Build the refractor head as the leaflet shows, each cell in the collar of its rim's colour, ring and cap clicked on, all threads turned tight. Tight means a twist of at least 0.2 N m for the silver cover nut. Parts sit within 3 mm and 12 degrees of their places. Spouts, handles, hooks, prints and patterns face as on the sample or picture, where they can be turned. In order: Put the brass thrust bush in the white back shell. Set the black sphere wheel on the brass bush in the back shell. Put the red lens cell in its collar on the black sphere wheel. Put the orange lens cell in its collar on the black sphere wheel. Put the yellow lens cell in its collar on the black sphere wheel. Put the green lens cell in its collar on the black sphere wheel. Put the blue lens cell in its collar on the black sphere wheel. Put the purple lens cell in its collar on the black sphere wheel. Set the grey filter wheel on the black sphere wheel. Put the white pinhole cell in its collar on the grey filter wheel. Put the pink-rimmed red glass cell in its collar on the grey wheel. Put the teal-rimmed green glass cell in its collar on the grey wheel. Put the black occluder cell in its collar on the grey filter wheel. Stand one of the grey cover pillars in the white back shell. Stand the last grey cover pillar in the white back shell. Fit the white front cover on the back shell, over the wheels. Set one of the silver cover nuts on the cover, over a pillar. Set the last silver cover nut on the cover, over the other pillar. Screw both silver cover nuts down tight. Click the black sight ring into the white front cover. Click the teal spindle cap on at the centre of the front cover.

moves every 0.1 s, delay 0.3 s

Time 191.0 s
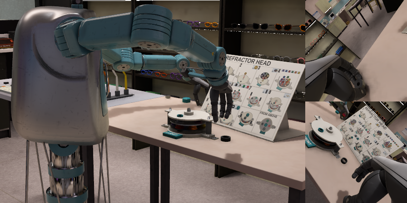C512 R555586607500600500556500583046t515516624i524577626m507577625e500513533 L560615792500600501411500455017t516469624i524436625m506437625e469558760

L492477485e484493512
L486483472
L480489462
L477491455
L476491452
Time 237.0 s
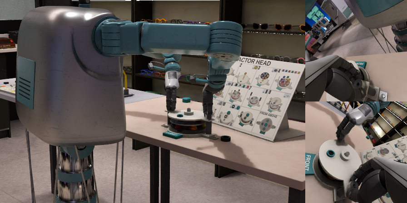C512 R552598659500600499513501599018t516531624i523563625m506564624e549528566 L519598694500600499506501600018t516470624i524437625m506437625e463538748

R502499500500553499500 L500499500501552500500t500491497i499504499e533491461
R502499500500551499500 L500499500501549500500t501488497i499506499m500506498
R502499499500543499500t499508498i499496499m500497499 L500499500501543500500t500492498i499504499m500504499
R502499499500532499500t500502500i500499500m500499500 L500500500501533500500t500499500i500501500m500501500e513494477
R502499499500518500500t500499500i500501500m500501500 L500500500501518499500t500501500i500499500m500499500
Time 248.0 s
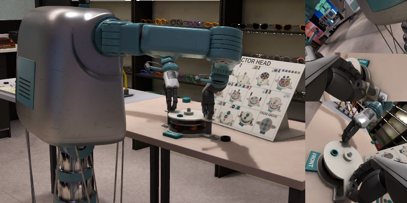C512 R553597659500600499500501600018t516531623i524564625m506563625e549528567 L519597694501600500493500600020t515471624i524437626m506436625e461534750

R501500500500551499500 L500500500501550499500t500492498i499505498m500503499e533498463
R501499500500552499500 L500500499500552499500t500490497i499506498
R501499500500549499500 L500499500500549500500t500486496i499507498m500505498
R501499500500542500500t500507498i499497499m500495498 L500499500501541500500t500492498i500504499m500503499
R501499499500532500500t500501500i499500500m500499500 L500499499501531500500t500499500i500501500m500499500e513493479
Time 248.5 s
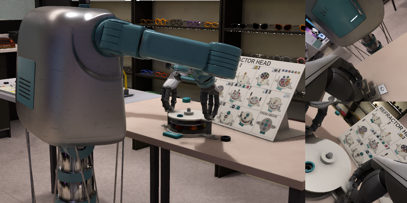C512 R552597659499600499573501568018t516530623i524563625m506563625e549541572 L519597694501600499568500573019t516471624i524437625m506436625e476535733

R501499499500520499500t500500499i500502500m500502500 L499499500501520500500t500501500i500499500
R501499499499509499500t500499500i500502500m500502500 L499500500501510500500t500502500i499498500m500498500
Ri501503500m500503500 L500500500t499502500i500497500m500497500
R500500500t500499500i500503500m500504500 Lt499502500i500497500m500496500
Rt500498500m500504500 Lt499504500i500496500m500496500
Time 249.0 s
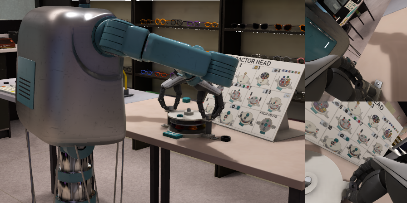C512 R553597659500600500599500516022t516527624i524564625m506563625e549546585 L519597694499600499597501524022t516473625i524436625m506436625e482534723

Ri500501500 Lt500503500i500496500
Lm500498500
R499500500500499500500i500501500m500503500 L500500500500499499500
R500500500500492500500i500502501 L500500500500492499500
R500500500500483500500t500499501m500502500 L500500500500483500500
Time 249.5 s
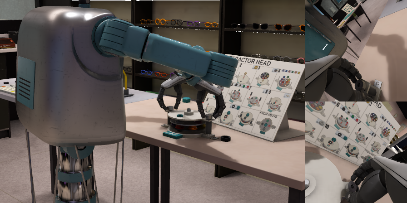C512 R553597659500600499599500516028t515525624i524567625m506568625e549546585 L519597694499600499597501523031t515477625i524431625m507431625e482533723

R500500500500472501500 L500501500500471501500
R500500500500461501500i500501500e498486466 L500500500500461500500e483503527
R500500500500453500500 L500500501500453500500
R499501500501448500500 L500500500500448500500e469501540
R499501500501450501500e498478477 L499500500499450500500
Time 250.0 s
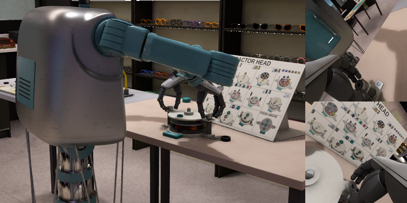C512 R553597659499600499589501545031t515524625i524570626m506571625e549543575 L519598694500600500585500553032t516477625i524430625m507430625e478535731

R500500500501454501500e503467492 L500499500499455500500
R500499500501458501500e505466502 L500500501499459500500
R502499500500463500500 L500501501499462500500
R502499500500465500500 L500499500500464500500
R500500500500465500500e503501512 L500500499500466500500e482484514
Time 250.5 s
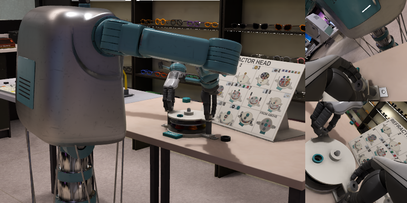C512 R552598659500600499521501598032t515524625i524570625m506571625e549529566 L519597694500600500514500599032t516477625i524430625m507430625e462534749

R499500500501467501500 L500500500500468500500e488476510
R500499501501468500500 L500500501500469500500
R499500500500469500500 L500500500499469500500
R499500500500469500500 L499500499499470500500e495489503
R500500500500469500500 L498500498499470501500e491511505
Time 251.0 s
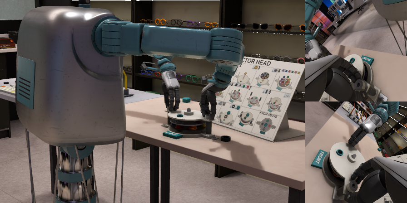C512 R553597659501600499465501594032t515524625i524570625m506571625e550529571 L519598694501600501458499591032t516477625i524430625m507430625e455528755

R500500500500468500500 L500500499499469500500e489529505
R500501500500468500500 L501500501500467500500e491537502
R501501500500461499500 L501501501501459500500
R501501500500451499500e498499548 L501500501501450500500
R500500500500445500500 L502500500500445499500
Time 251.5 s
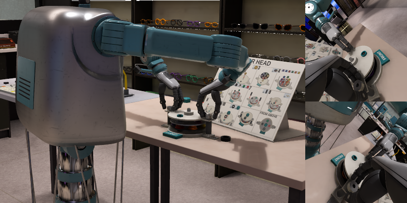C512 R552597659500600500416500554032t515524625i524570625m506571625e552534586 L518598694500600500413500549032t516477625i524430625m506430625e450532758

R500500500500445499500t500503500i499498500m500498500 L501500500500444499500t500497500i500501500m500501501
R500501500499448499500t500506500i499495500m500495500e490496541 L500500500501448500500t500494500i500505500m500504501
R501500500499453499500t500506500i500495500m500495500 L500500499501453500500
R501500500500463499500i500495500m500495500 L500501499501463500500t499495500i500505500m500506500e524511472
R500500500500474499500t500504498i500500499m500499499 L500501500501474501500t500497499i500501500m500502499
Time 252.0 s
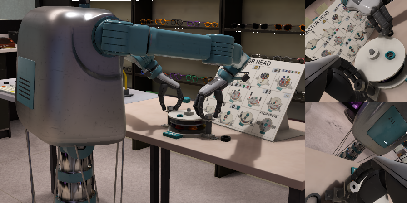C512 R552597659500600501406500467030t515525625i524569625m506570625e549533610 L519597694500600500408500460030t516476625i524431625m506430625e461546747

R500500500500491500500t500509497i499498499m500498498 L500500500501492501500t500492498i499503499m500503498e507497493
R500500500500510500500t501515495i499496498m500496497 L500501500500510500500t502486496i499505498m500505497
R499500500500527500500m500495498 L500500500500526500500
R499500499499538500500t501515496i500496499m500494498e507502479 L500500500500538500500t501485495i499505498m500505498e479484527
R499500499499547500500 L500500500500547500500i499506498
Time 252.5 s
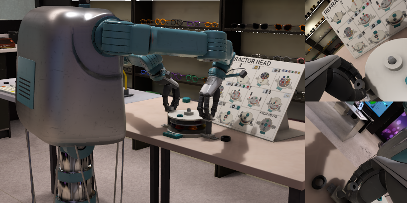C512 R553597659500600501429500429020t516529624i523564625m506565624e547532615 L519598694500600501434500424020t515471624i524436625m506436625e467548740

R499500500500553500500t501515495i499496499 L500500500500553500500t501485495i499507498m499506498
R500500500500557500500e509501450 L500500500500556500500e469476527
R500500500500557500500t502513496i499496499 L500500500499557500500
R500499500501550500500t502514496 L500500500499550500500
R500499500501541501500t501513496e500496460 L500500500499541499500
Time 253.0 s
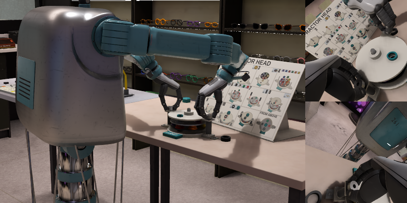C512 R553598659501600500400501500018t515531624i523563624m507565624e551534597 L519598694500600501400500492018t516469624i523436625m506436624e453538755

R500500500501536501500t501511497m499495499 L500499499499536500500
R500500500500534500500t500509498i500497499m499496499 L500499500500534500500
R500500500500534500500 L501499500500534500500
R501500500500534500500e497485479 L501499499500534500500e507518494
R501500500500534500500 L500499499499534500500t499486496
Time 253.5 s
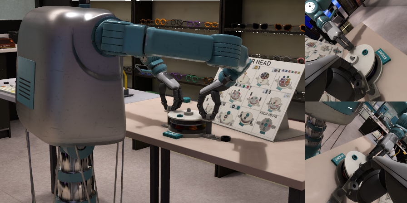C512 R553598659500600500427501569018t516531624i523564624m507565624e552532580 L519598694500600501422500563018t516469624i523436625m506436624e451528758

R501500501500533500500 L500499499499534500500
R500500500500532500500t501510497i499495499m500495498 L500500499500533500500
R500500500500532500500t501512496i499494499m500494498e498497492 L500499499500533499500
R500500500500534500500t501512497e497513491 L500499499500535499500
R501500500500537500500t502510497i499496499m500495498e496528492 L499500499500537500500
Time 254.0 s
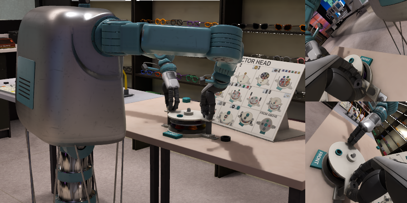C512 R552598659501600499486501599019t516531624i524564624m506565625e550524569 L519598694500600500478500598018t516470624i523436625m505437624e457536753

R502500500500540500500 L499500499501539500500
R503500500500546500500 L499500499501546500500t496485495m501505499
R503500500501552499500t503511497i498495499m500493498 L500500499501552500500e534495461
R502500500501552499500t503510498m500495499 L500500499501551500500
R501500501500547499500t503509498i499495499m500498500 L499501500501547500500t497488497i500505499m500503499e524492465
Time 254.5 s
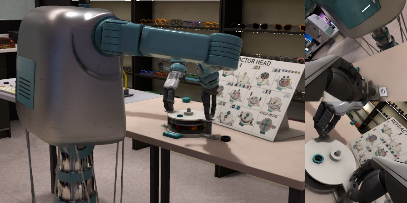C512 R552598659499600498550502587019t514531624i524564625m506566625e549534568 L519598694501600499544500590018t517469624i523436625m505437624e471538740

R500499502500536499500t502503499i500498499m500501500 L498501500501537500500t498495499i500503500m500501500
R499500502500525500500t502500500i501501500m500503500 L498501501502526500500t502500500i500501500m500498500
R499500502500507500500t503499500i500502500m500504500 L499501501501507500500t501500500i499499500m500498500
R500500501499489500500t503499500i500502500m500504500 L500501501501489500500t500501500i500498500m500497500
R500500501499472500500t502499500i500503500m500504500 L500501501501473500500t500501500i500497500m500497500
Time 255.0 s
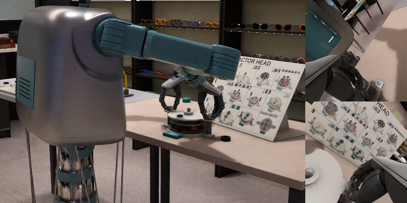C512 R553598659500600500596500528018t511530624i524564625m506561624e550541582 L519598694500600498593501536019t516471624i524436625m506438625e481535726

R500501500500460500500t501498500i500503500 L500501501501461500500t500503500i500496500m500496500e483502528
R500501500500452501500 L499500501500452500500t500503499i500498499
R499501500500447501500e496481467 L500500501500448500500i500499500
R499500500500450501500t500498500m500501501 L500500501499451500500t499502500i500499500m500498500
R500499500501456500500t501498500i500501500m500502501e499479489 L500500500499457500500i500498501m500498501e470498531
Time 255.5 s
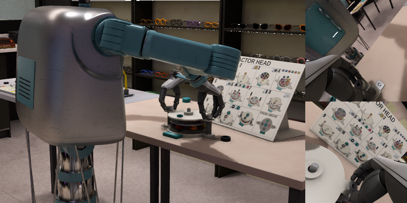C512 R553598659500600499580501560026t514526624i524568625m506567624e549538572 L519598694501600500575500566026t517474624i523432625m506434625e475536735

R500500500501461501500m500502501 L500500500499461500500m500498501
R500500499501463501500i500499500 L500500500500463500500t499500500
R500500500500464500500 L499500501500464500500m500499500
R501500501500465500500 L500500501500465500500e481485516
R500500501500465500500e501518512 L500501500499466500500
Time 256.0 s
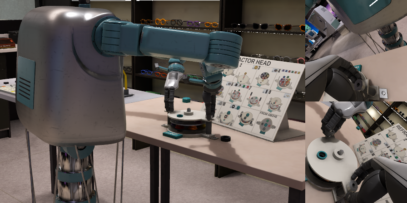C512 R552598659500600499510501599031t515524624i524570625m506569625e549529566 L519598694501600500502500600031t516477624i523430625m506431625e460536751

R500500500501466500500t500499500 L500501500500467500500
R500500499501467500500 L499501500500467501500
R500500500500466500500 L499501499499467501500i500499500e493494505
R500500501500465500500 L500501499499466500500e489518505
R500500501500465500500 L501501500500465500500i501498500e490531502
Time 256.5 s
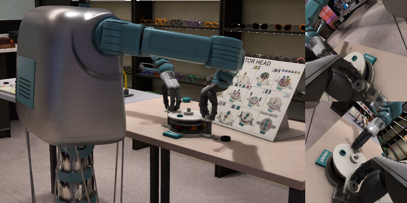C512 R553598659500600500449500586031t515524624i524570625m506570625e550535574 L519598694501600501443499582031t515476624i523431625m506430625e453526757

R500500500500470500500 L501501502500469500500
R500501500500477499500 L501501502500475500500i500499500m500501500
R500501500500486499500 L501500501500485500500
hold
hold
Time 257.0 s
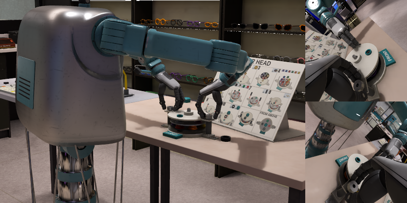C512 R552598659500600500412500547031t515523624i524570625m506570625e551537586 L519598694500600500409500541032t515476624i524430625m506429625e449535758

hold
L501500500t500496500i500504500m500505500
L502500499t500490500i500510500m500511500
Lt500497500i500501500m500502500
L500500500500502500500t501487496i499505498m500505497
L500500500500512500500t502475491i498509497m500508495
